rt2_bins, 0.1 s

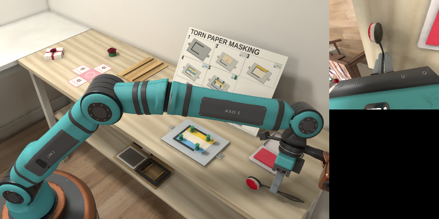R 629 -717 36, -39 -8 -92, 87 30 -40, 4. Camera 37 -980 808, 47 62 -63, 78 -63 -4

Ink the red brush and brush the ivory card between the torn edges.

0 131 129 131 128 114 126 255
